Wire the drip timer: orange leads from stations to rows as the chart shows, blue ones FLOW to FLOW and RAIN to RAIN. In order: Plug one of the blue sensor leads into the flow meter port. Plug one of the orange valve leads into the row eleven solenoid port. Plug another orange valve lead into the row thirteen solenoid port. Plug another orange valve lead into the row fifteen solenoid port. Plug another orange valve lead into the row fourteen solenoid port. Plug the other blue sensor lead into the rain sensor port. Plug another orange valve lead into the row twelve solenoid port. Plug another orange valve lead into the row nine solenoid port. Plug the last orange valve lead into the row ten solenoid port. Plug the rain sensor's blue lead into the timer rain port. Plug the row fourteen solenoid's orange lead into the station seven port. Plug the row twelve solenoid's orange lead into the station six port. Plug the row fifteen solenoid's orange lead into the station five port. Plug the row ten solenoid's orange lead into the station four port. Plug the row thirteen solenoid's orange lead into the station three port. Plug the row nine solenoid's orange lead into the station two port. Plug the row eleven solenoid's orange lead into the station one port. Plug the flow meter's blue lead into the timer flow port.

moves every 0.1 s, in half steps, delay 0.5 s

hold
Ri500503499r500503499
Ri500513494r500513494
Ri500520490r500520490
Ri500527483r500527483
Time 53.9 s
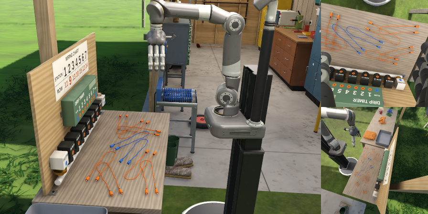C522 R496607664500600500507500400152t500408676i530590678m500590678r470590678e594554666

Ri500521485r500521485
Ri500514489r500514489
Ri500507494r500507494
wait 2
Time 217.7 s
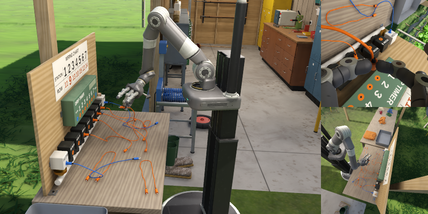C522 R449685690452555431504423436006t500483659i530594676m500512661r470594676e496556701

R429552502513510503500
R432530502509506502500
R443512501e493520481
R457502500
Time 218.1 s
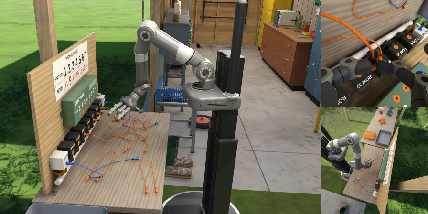C522 R433712694443564448498436423006t500483659i530594676m500512661r470594676e480577694

R477496499t500521485i500499500m500467474
R493496499t500518487i500496502m500471479r500496502
Rt500515490i500492503m500476484r500493503
Rt500512493i500494502m500481488
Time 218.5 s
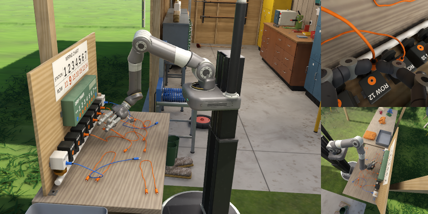C522 R420722695440567456495442418006t500483659i530594676m500512661r470594676e477585690

R497498500500502500500t500511493i500499500m500482489r500499500
R485494503i500504499r500503499
R471488506500500497500
R461486511501500496500i500504499r500504499
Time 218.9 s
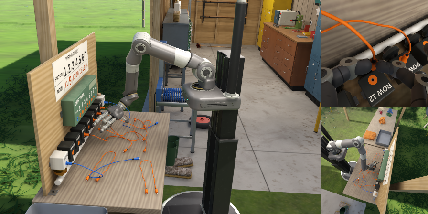C522 R415723695439567457495443418006t500483659i530593677m500512661r470594676e476586689

R457488510501500496500
R461492506
R468496504
R477498502
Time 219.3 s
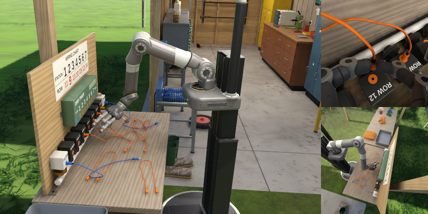C522 R413722695439566457494443418006t500483659i530589678m500512661r470590678e476586689

R486500501
R492500501
Rt500513492i500501499m500478486r500501499
R493500502t500516490m500475483
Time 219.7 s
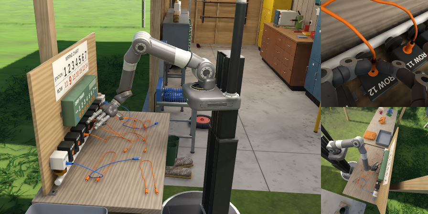C522 R405720697441568458493443418006t500483659i530593677m500512661r470594677e476586689

R492500501t500518488m500472480
R492500501t500520487m500470477
R489500501t500521485m500467474
R489500501t500522484m500466472
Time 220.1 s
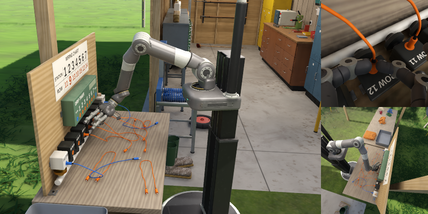C522 R402720697441569458493443418006t500483659i530593677m500512661r470594677e476587690

R489498501
hold
R489500501
hold
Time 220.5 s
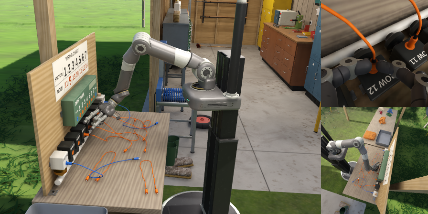C522 R401720697441569458493443418006t500483659i530594676m500512661r470595676e476587690

hold
R493498499t500517489m500472481
R496498499t500506497m500489495
Rt500499500m500501500
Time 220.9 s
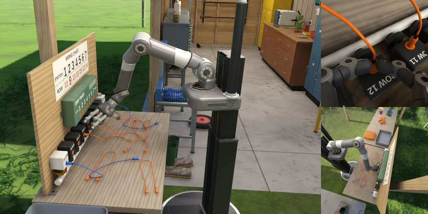C522 R401720697441569458493443418006t500483659i530594676m500512661r470595676e476587690

R497500500t500498500m500502500
Rt500496500m500504500
R501502498t500495500m500505500
R508502497500500503500t500498500i500513493m500504500r500513493
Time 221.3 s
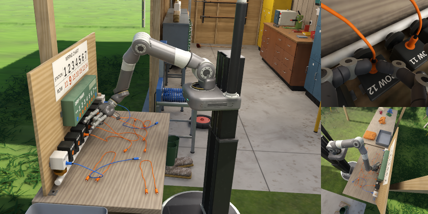C522 R401720697441569458493443418006t500483659i530594676m500512661r470595676e476587690

R515504497500500506500t500500499i500517491m500502499r500520489
R514508493i500521488
R508512494500500503500i500517489r500514490e496510489
R504508495t500501500i500512491r500512491e498506490
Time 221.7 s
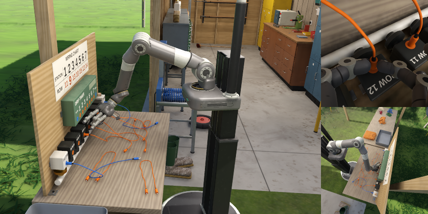C522 R401720697441568458493443418012t500480659i530594676m500515661r470595676e476587690

Ri500507494
R500500500i500504496r500506496
Ri500503498
Rt500504500m500496500
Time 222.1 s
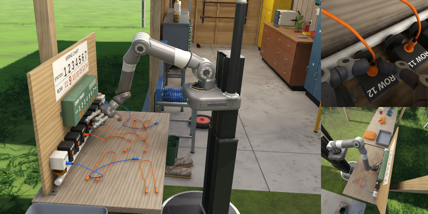C522 R403721696439567458495443418014t500480658i530614666m500517660r470613666e476587690

Rt500505500i500501499m500495500
Rt500505500m500495500r500501499
Rt500504500m500495500
Rt500499500m500495500
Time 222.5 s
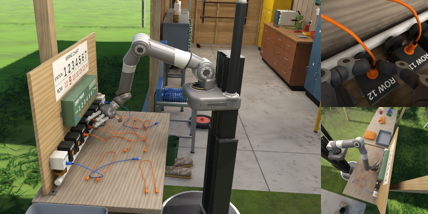C522 R403722696438567458495443418014t500480658i530624658m500517660r470624657e475588689

Rt500503497i500499501m500493496r500501499
Rt500513492i500495505m500480487r500498502
Rt500521486i500493506m500471477r500494505
Rt500523485i500493506m500468474r500491507
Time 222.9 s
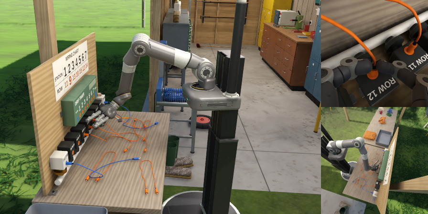C522 R403722696438567458495443418005t500484658i530624657m500513660r470623658e475588689

Ri500492506m500468474r500491507
R499496502i500492506r500494504
R492494501i500492506m500468475r500498502
R486494501i500492505r500499500
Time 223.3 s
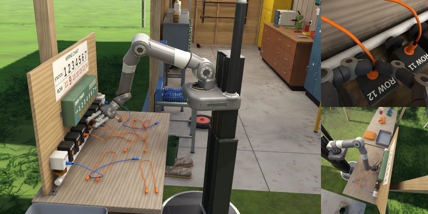C522 R403722695439567458495443418001t500486658i530621660m500510660r470620661e475589689

R479492503t500521486i500492505r500501499
R472492505r500498501
R468492504i500494503r500494503
R469490502
